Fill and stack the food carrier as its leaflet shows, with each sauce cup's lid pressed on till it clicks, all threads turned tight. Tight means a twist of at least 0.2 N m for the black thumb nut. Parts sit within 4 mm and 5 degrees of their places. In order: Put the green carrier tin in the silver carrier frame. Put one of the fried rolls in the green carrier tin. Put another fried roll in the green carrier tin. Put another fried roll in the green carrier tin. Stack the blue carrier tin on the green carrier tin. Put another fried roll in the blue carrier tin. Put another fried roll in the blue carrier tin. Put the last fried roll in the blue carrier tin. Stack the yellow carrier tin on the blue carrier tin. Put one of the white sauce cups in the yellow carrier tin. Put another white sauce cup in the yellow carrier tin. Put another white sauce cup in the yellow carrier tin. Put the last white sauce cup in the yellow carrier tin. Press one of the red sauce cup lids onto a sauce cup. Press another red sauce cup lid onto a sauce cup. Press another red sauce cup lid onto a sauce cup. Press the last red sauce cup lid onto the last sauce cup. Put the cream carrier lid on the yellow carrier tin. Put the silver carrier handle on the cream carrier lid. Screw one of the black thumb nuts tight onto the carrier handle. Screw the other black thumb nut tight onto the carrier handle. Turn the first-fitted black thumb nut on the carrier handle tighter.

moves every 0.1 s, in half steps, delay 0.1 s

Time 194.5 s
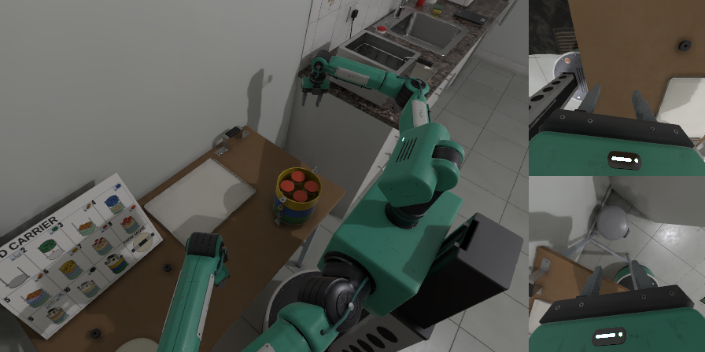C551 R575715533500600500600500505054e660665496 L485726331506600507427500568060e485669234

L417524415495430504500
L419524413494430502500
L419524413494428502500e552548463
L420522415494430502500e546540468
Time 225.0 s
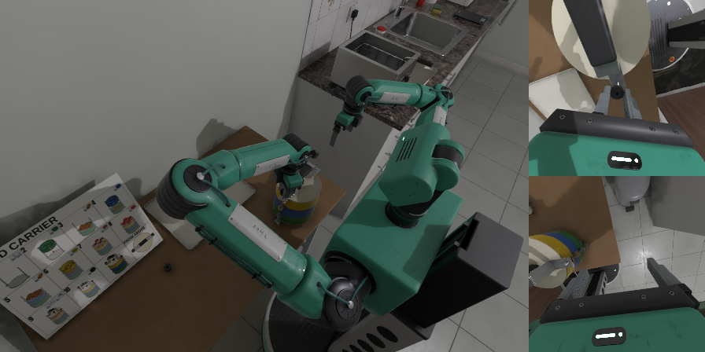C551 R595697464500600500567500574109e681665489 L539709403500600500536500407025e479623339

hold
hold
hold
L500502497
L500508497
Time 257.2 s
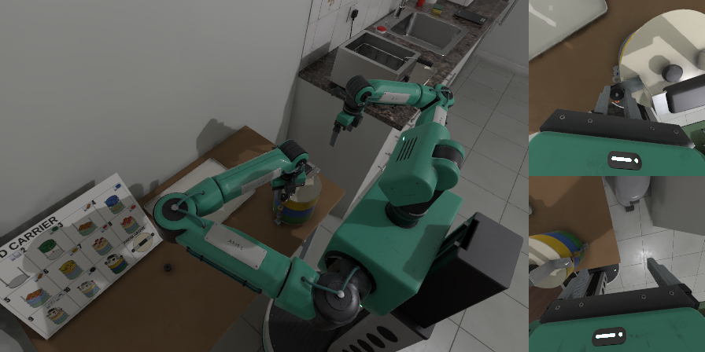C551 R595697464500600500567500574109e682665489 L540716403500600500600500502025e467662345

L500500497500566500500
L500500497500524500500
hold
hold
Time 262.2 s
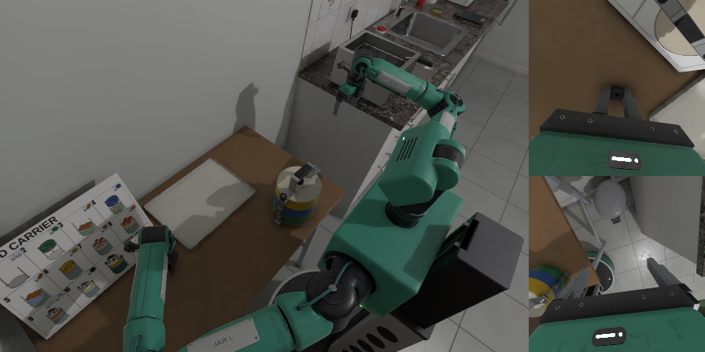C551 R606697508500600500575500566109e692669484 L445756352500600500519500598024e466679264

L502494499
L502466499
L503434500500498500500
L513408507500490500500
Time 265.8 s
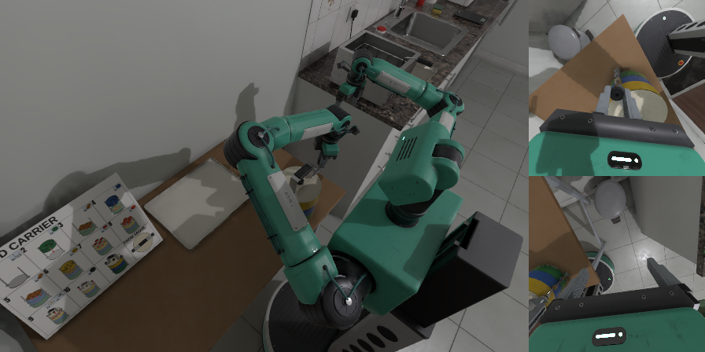C551 R606697508500600500575500566109e691669484 L576709439500600500508500400024e507631379

hold
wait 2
L499498496
L498498494
hold
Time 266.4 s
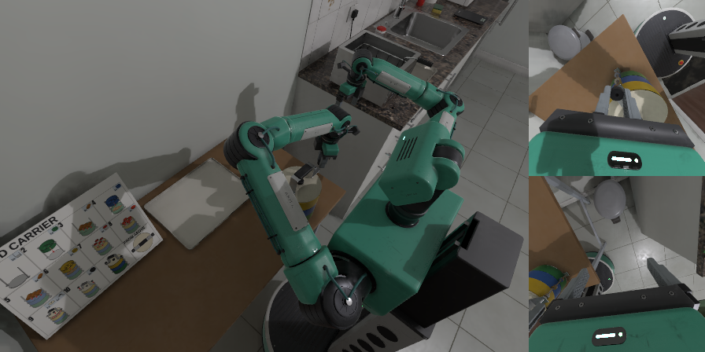C551 R606698508500600500575500566109e691669484 L576709439500600500508500400024e507631379

hold
hold
L488502494
L477504490
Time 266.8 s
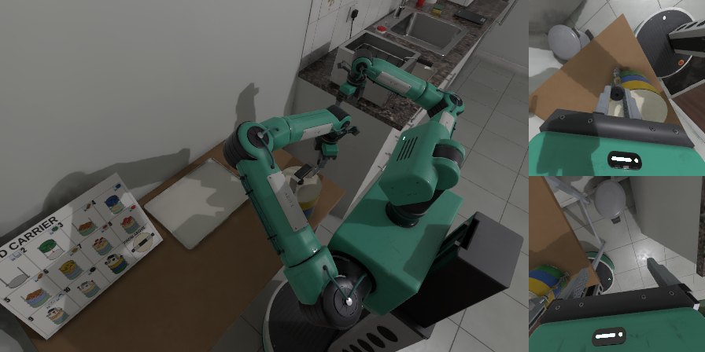C551 R606698508500600500575500566109e691669484 L574709439500600500508500400024e506631379

L483502491
L494500495
L500498497498500501500
hold
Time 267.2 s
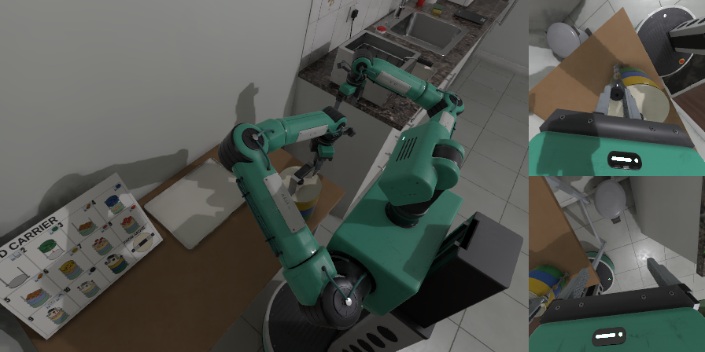C551 R606698508500600500575500566109e691669484 L572710438500600500508500400024e505631378

hold
L499500496
L499504496
L499508496
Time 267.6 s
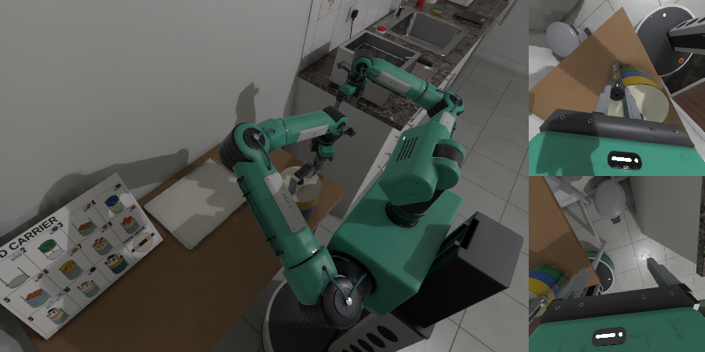C551 R606698508500600500575500566109e691669484 L572710438500600500508500400024e505632378

L500508497
L500508497
L500508497
L500510497
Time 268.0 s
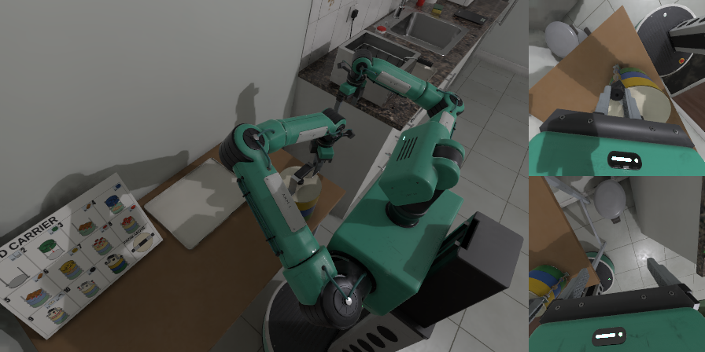C551 R606698508500600500575500566109e691669484 L572713438500600499508499400024e505633378

L500510497
L499508496
L499508496
L499508496
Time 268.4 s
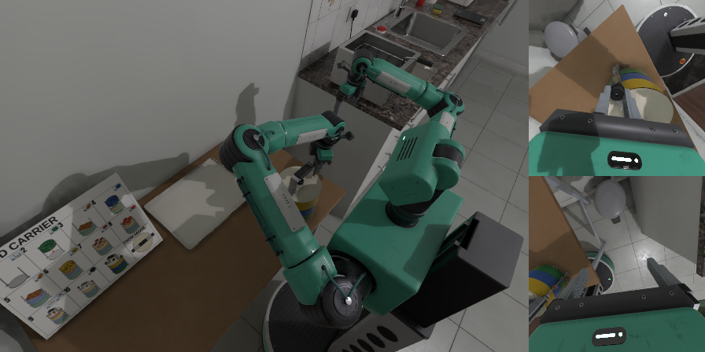C551 R606698508500600500575500566109e691669484 L572715438500600500508500400024e504633379

L499498496
hold
hold
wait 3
L499500496501548502500
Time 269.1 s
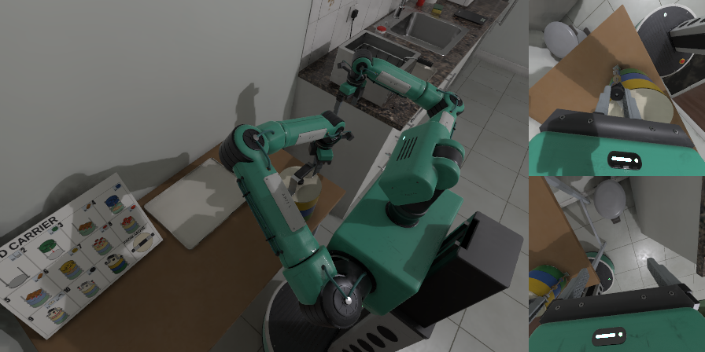C551 R606698508500600500575500566109e691669484 L572715438500600499508499400023e505634379

L499500496501596502500
L499500496500614500500
L498500497500616500500
L498500497500616500500
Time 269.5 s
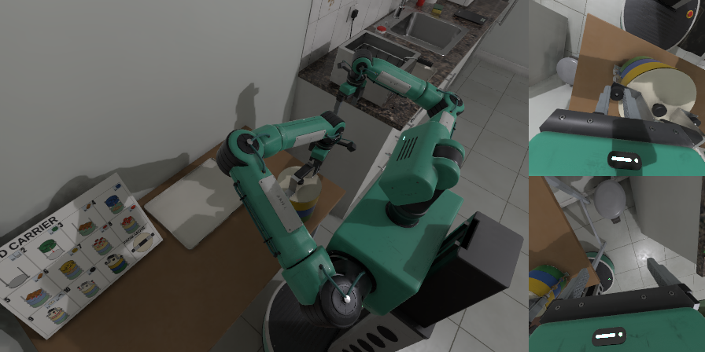C551 R606698508500600500575500566109e691669484 L572715438500600500434500425023e501640380

L498500497498614501500
L498500497500614503500
L499500498498612501500
L500502497498614501500
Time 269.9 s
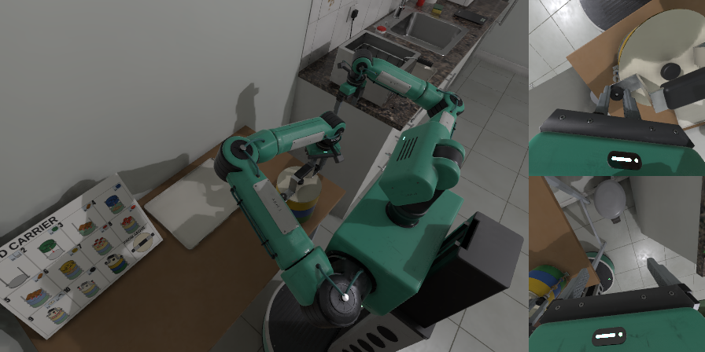C551 R606698508500600500575500566109e691669484 L572715438499600500400499491023e500645381

L500502497501616502500
L500502497500616500500
L500502497498614501500
L500502497500614503500
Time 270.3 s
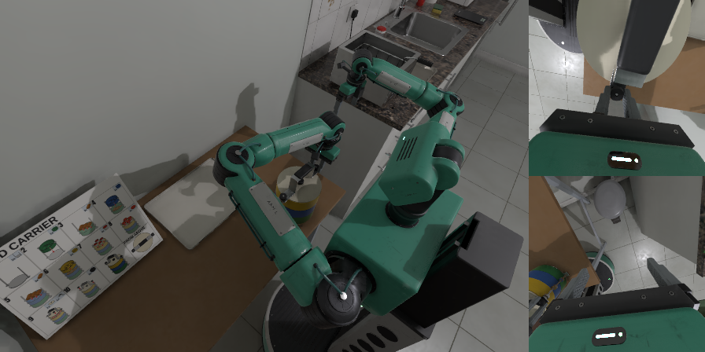C551 R606698508500600500575500566109e691669484 L572715438499600501438499578023e498652381

L500502497500614500500
L500502497500614500500
L500502497500612500500
L500502497498614501500
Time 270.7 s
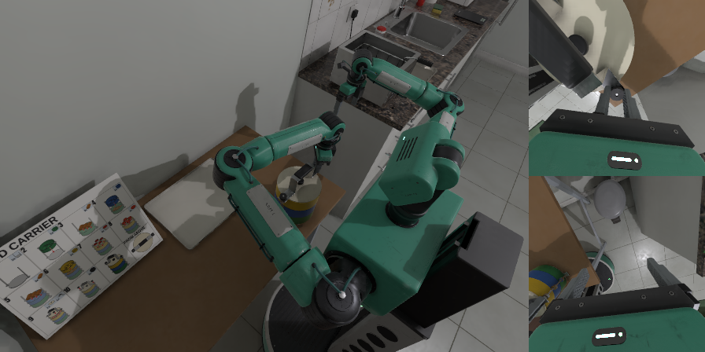C551 R606698508500600500575500566109e691669484 L572715438500600501509499600023e498656382

L500502497498616501500
L500502497500616500500
L499502496500616500500
L499502496498612501500
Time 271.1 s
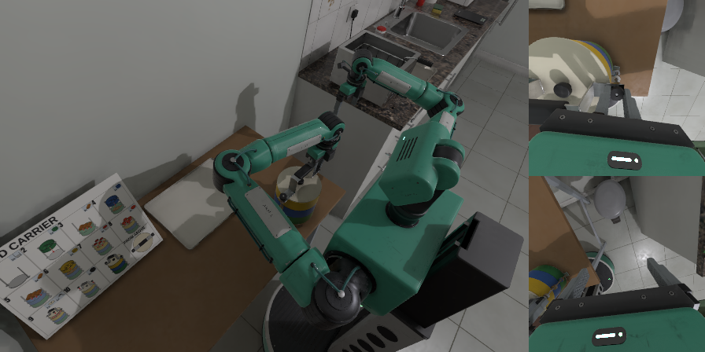C551 R606698508500600500575500566109e691669484 L572715438500600501588499547023e497660382

L499502496498614501500
L499502496498616501500
L499502496498606501500
L499502496498566501500
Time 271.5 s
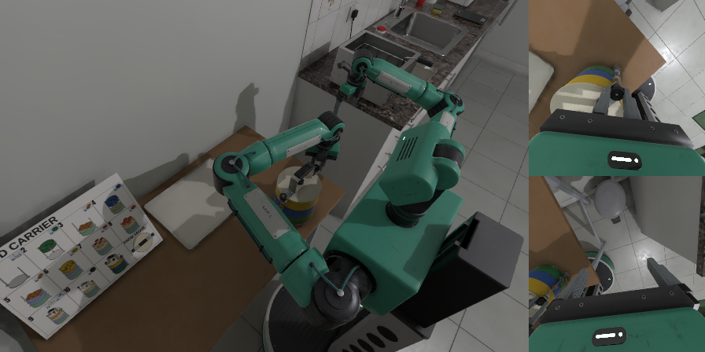C551 R606698508500600500575500566109e691669484 L572715438501600501597499474023e497662382

hold
L499502496501504502500
hold
hold
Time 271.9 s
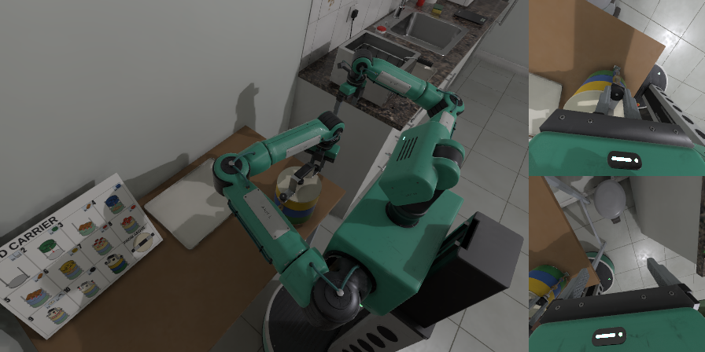C551 R606698508500600500575500566109e691669484 L572715438501600501590500456023e497663382

L500498497500500500500
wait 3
L499500496498450501511
L499502496498402501500
L499502496500386500500
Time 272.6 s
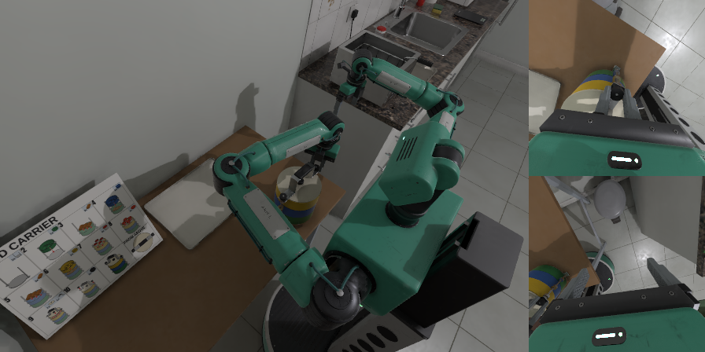C551 R606698508500600500575500566109e691669484 L572715438500600500598500481034e497662382

L500498497502386499500
L500498497502384499500
L500498497500386500500
L500498497500386500500
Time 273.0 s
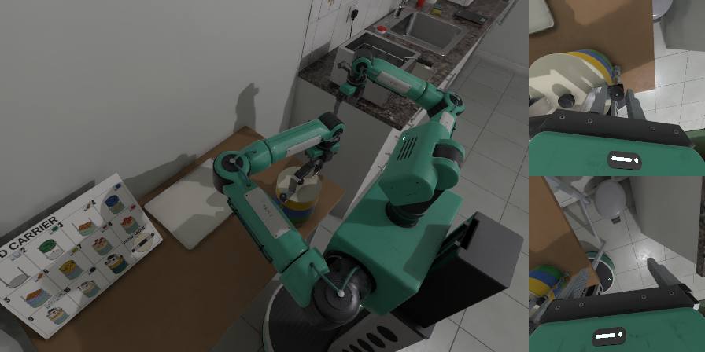C551 R606698508500600500575500566109e691669484 L572715438500600501584499554034e497660382

L500498497502384499500
L500498497502384499500
L500498497500386500500
L500498497500384500500
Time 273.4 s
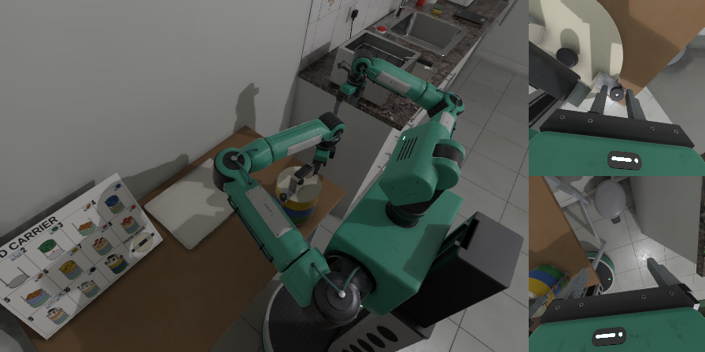C551 R606698508500600500575500566109e691669484 L572715438500600501512499599034e497657382

L500498497503386500500
L500498497503386500500
L499498496500386500500
L500498497502386499500
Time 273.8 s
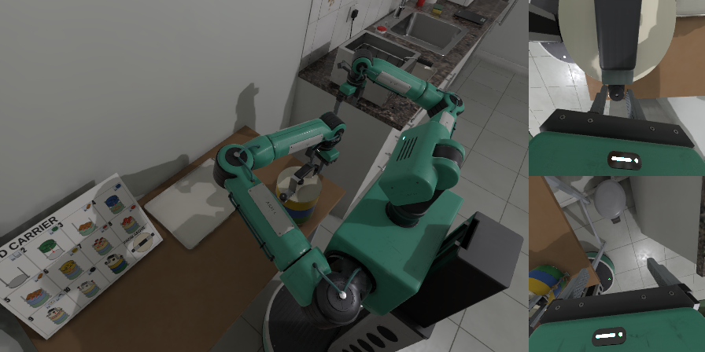C551 R606698508500600500575500566109e691669484 L572715438499600501431499572034e498653382

L500498497502384499500
L500498497500384500500
L500498497500384500500
L500498497502386499500
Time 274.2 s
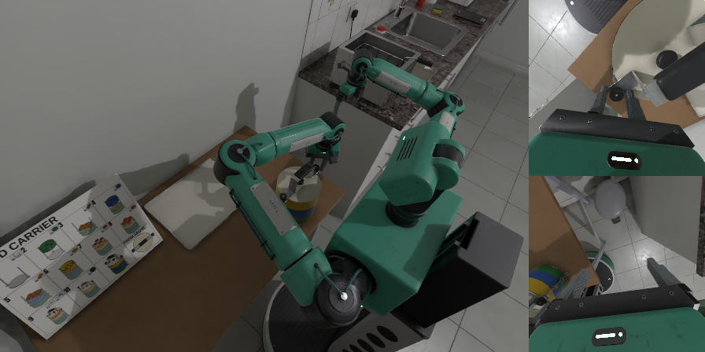C551 R606698508500600500575500566109e691669484 L572715438499600500402499482034e500648381

L500498497502386499500
L500498497502386499500
L500498497500386500500
L500498497500384500500
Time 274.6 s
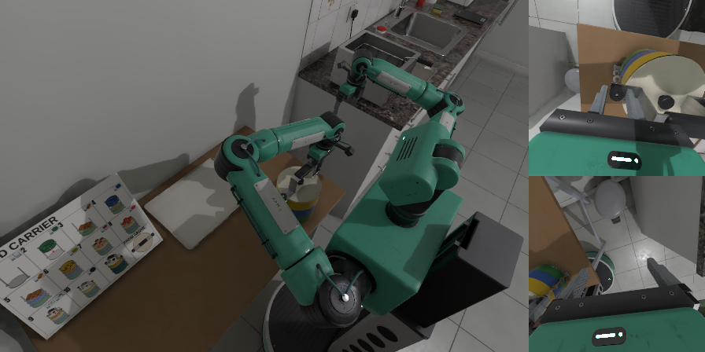C551 R606698508500600500575500566109e691669484 L572715438500600500451500413034e501642380

L500498497500394500500
L500498497500434500500
hold
hold
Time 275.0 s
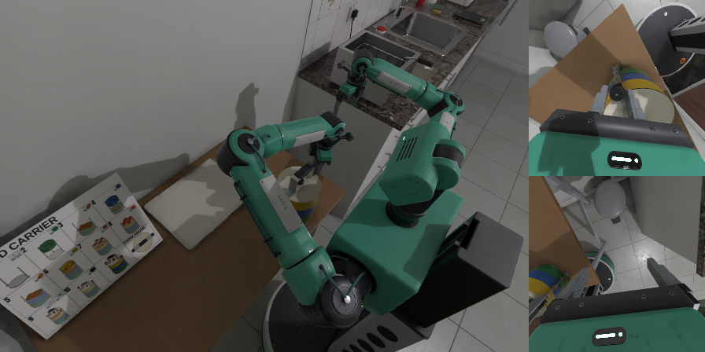C551 R606698508500600500575500566109e691669484 L572715438500600500511500401034e503638380

L499498496500500500500
hold
L500498497
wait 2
L500498497500550500466
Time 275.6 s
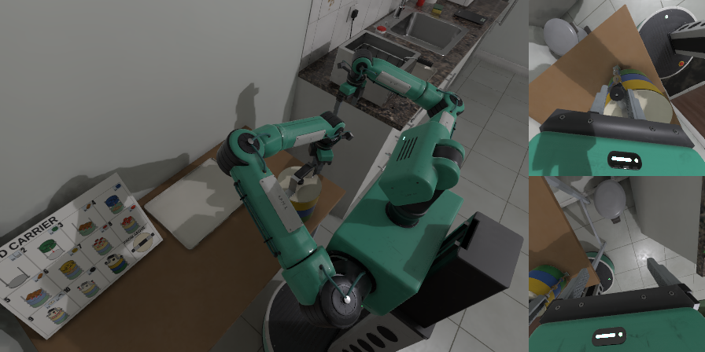C551 R606698508500600500575500566109e691669484 L572715438500600499511499401034e503638380

L500498497500598500500
L499500498500614500500
L500500497501614502500
L500500497500616500500
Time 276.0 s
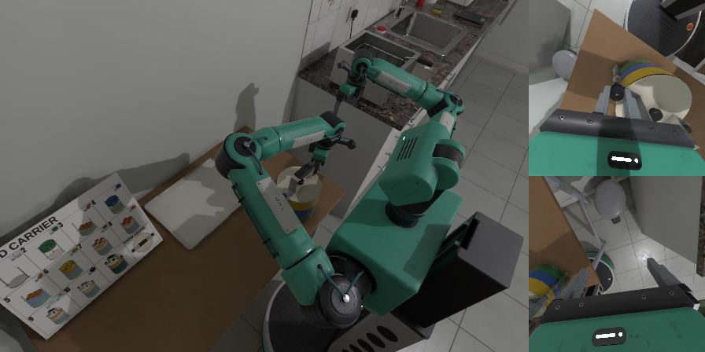C551 R606697508500600500575500566109e691669484 L572715438500600500445499417025e500644381

L500500497500610500500
L500500497500582500500
L500500497500554500500
L500500497500542500500
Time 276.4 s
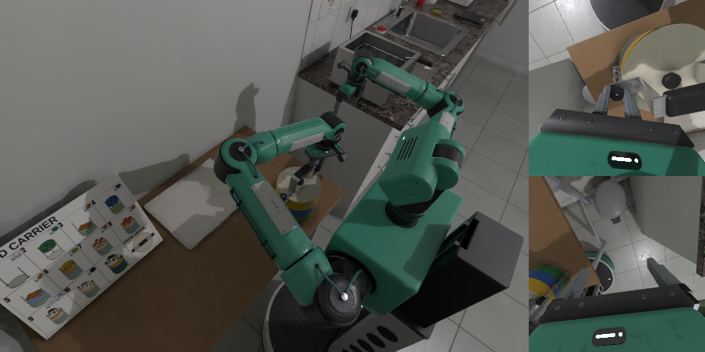C551 R606698508500600500575500566109e691669484 L572715438499600500404499473025e499649381

L500500497500538500500
L500500497500538500500
L500500497500544500500
L500500497500570500500
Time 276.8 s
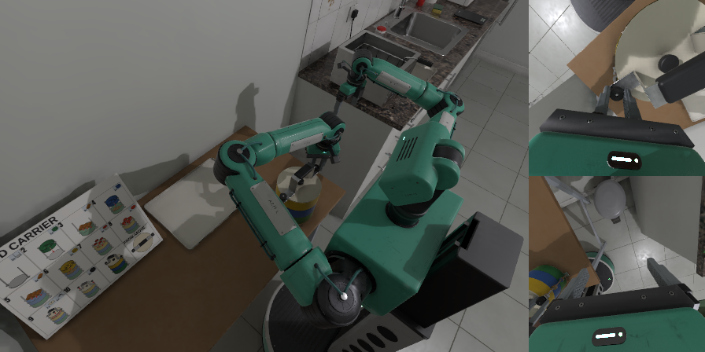C551 R606698508500600500575500566109e691669484 L572715438499600500400499503025e499650381

L500500497498600501500
L500500497498612501500
L500500497501614502500
L500500497500616500500
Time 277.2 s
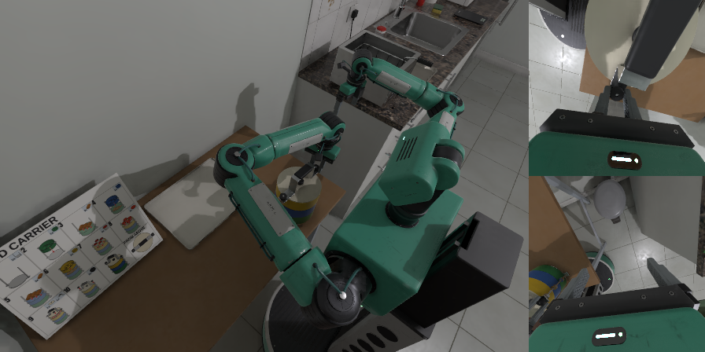C551 R606698508500600500575500566109e691669484 L572715438499600500422499562025e498654382

L500500497500616500500
L500500497500616500500
L500500497498614501500
L500500497500614500500
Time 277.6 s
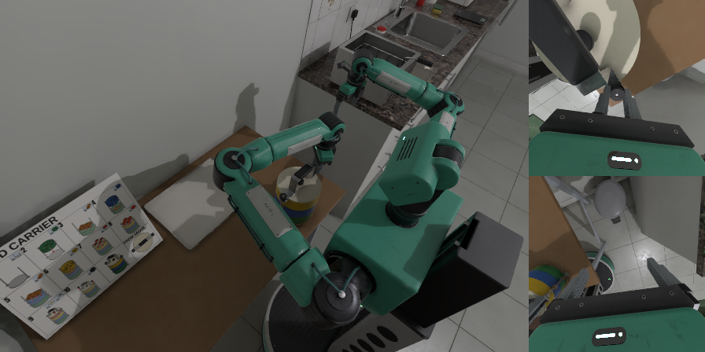C551 R606698508500600500575500566109e691669484 L572715438500600501509499600025e497659382

L500500497500616500500
L500500497498616501500
L500500497498616501500
L500500497498616501500
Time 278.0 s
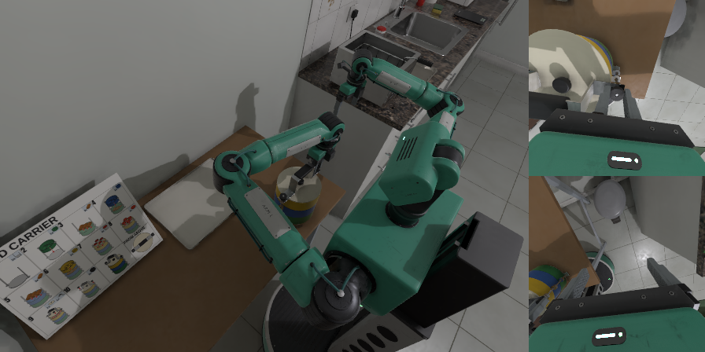C551 R606698508500600500575500566109e691669484 L572715438500600501583499556025e497662382

L500500497498616501500
L499500496498614501500
L499500496500608500500
L499500496501566502500
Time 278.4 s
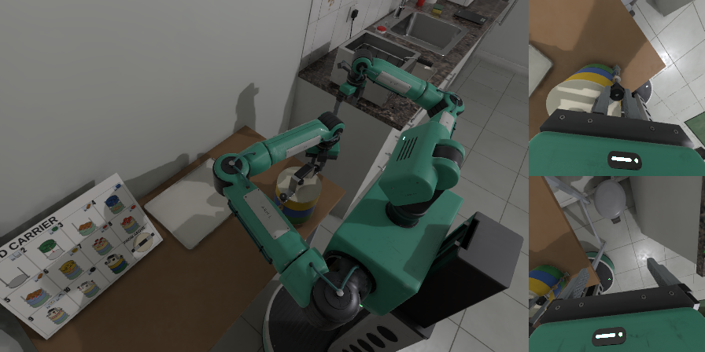C551 R606698508500600500575500566109e691669484 L572715438501600500598499482025e497664382

L499500496501522502500
hold
hold
L500500497500450500510
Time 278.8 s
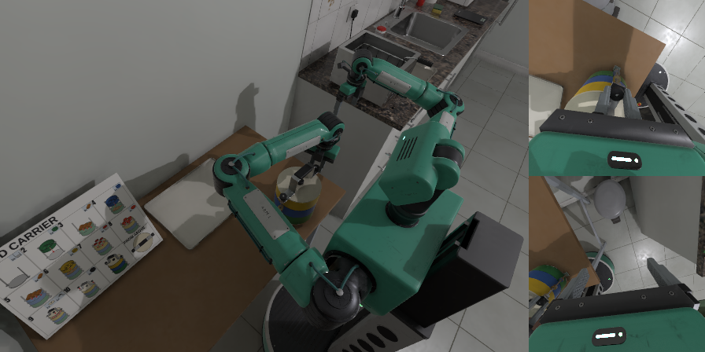C551 R606698508500600500575500566109e691669484 L572715438501600501589500454024e497665382

L500500497500400500500
L500500497500384500500
L500498497500384500500
L500498497500384500500
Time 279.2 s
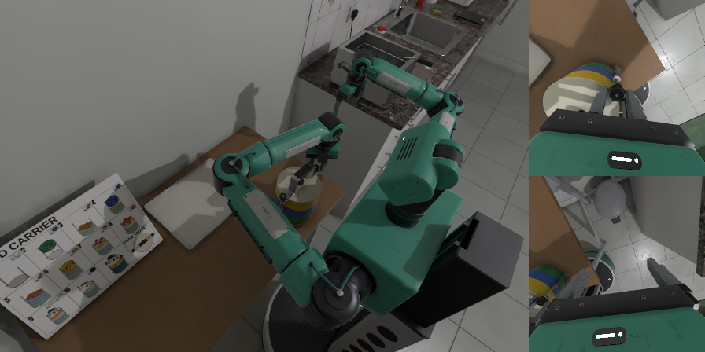C551 R606698508500600500575500566109e691669484 L572716438500600500598500522034e497663382

L500498497500386500500
L500498497503386500500
L499498498503384500500e500480497
L499498498502386499500
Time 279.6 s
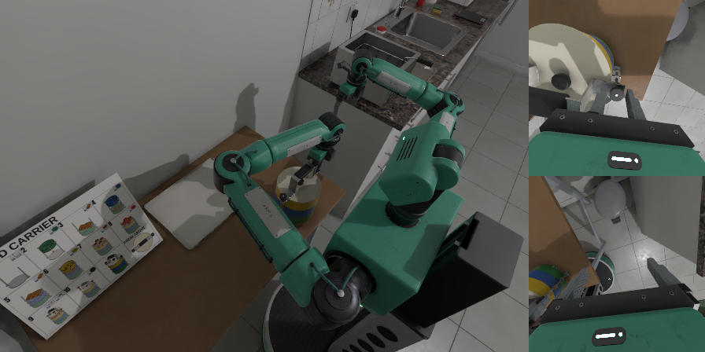C551 R606698508500600500575500566109e691669484 L572716438500600501554500584034e497660382

L500498497502384499500
L500498497500386500500
L500498497500384500500
L500498497502384499500
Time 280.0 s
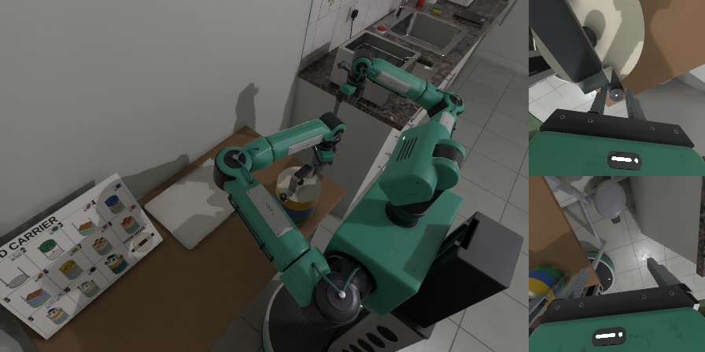C551 R606698508500600500575500566109e691669484 L572716438499600500459499591034e498655382

L499498496502386499500
L499498496502384499500
L500498497503384500500
L500498497500384500500
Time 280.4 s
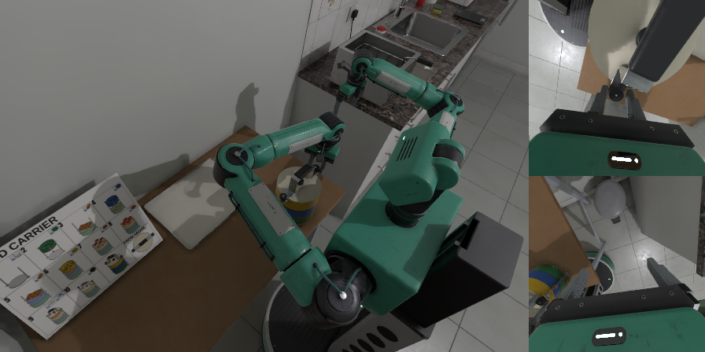C551 R606698508500600500575500566109e691669484 L572716438499600500407499537034e498652381

L502498496500386500500
L500498497502386499500
L500498497502384499500
L500498497500384500500
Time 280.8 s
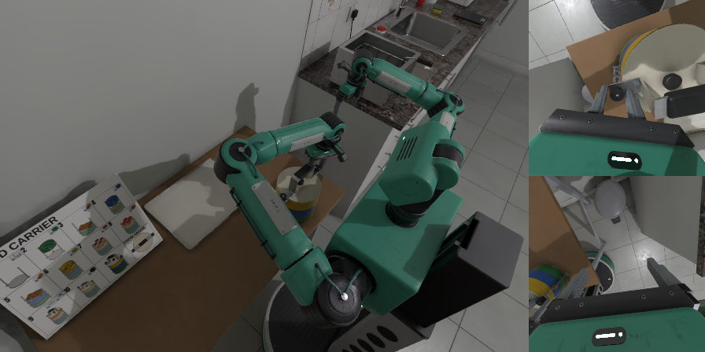C551 R606698508500600500575500566109e691669484 L572716438499600500412499452034e499648381

L500496497500384500500
L500498497500384500500
L500498497500392500500
L500498497502434499500
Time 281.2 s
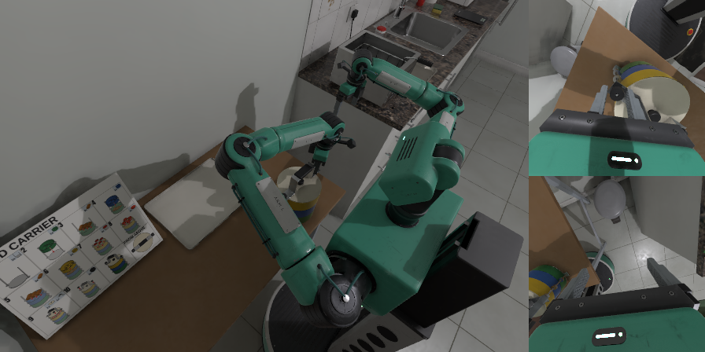C551 R606698508500600500575500566109e691669484 L572716438500600499492499400034e502640380

L500498497500478500500
hold
hold
L500498497500550500466
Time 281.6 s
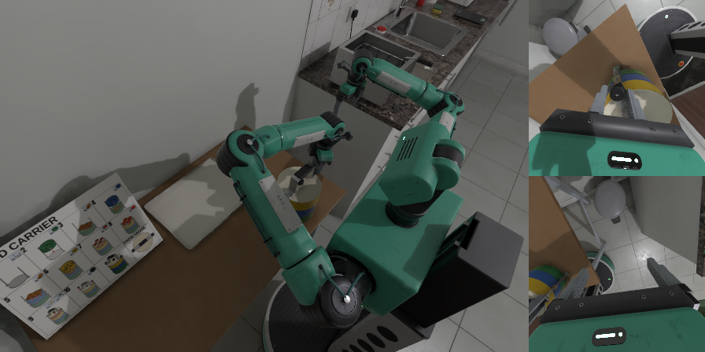C551 R606698508500600500575500566109e691669484 L572716438500600499512499401034e502639380

L500498497500600500500
L499500496500614500500
L499500498500614500500
L499500498500616500500
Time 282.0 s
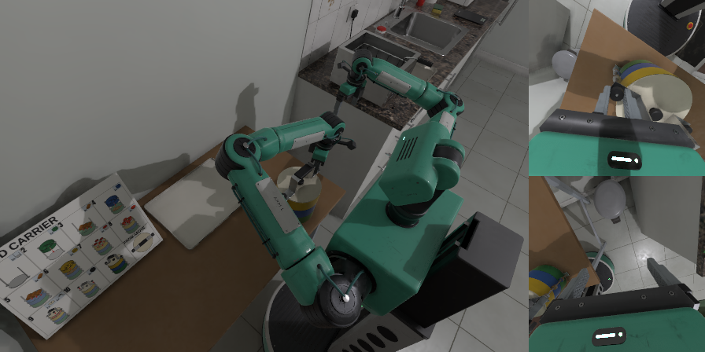C551 R606698508500600500575500566109e691669484 L572715438499600499445499416025e500645381

L499500498500616500500
L499500498500616500500
L499500498500616500500
L499500498500614500500
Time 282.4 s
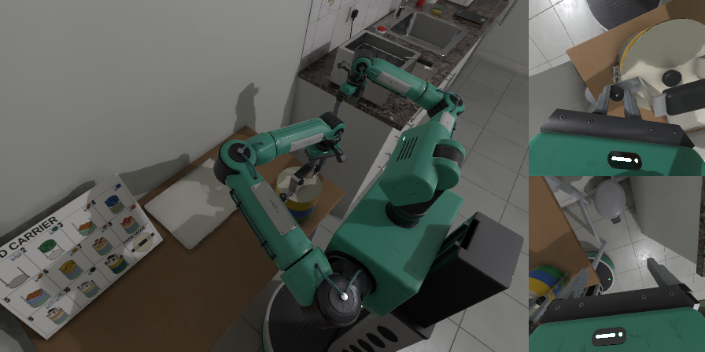C551 R606697508500600500575500566109e691669484 L572715438499600500400499490025e499651381

L499500498498614501500
L499500498500616503500
L499500498501616502500
L500500497500616500500
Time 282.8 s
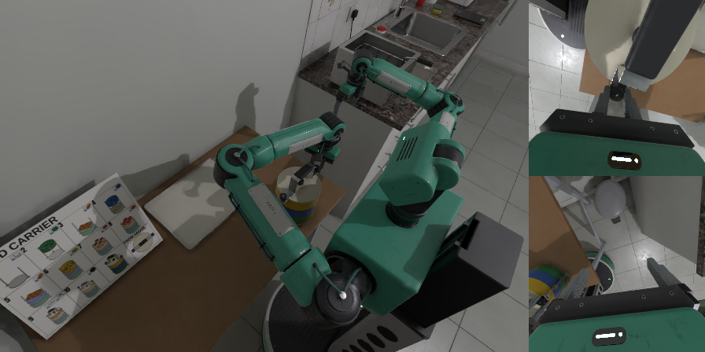C551 R606698508500600500575500566109e691669484 L572715438499600500429499570025e498655382

L500500497500616500500
L500500497500616500500
L500500497500616500500
L500500497498616501500
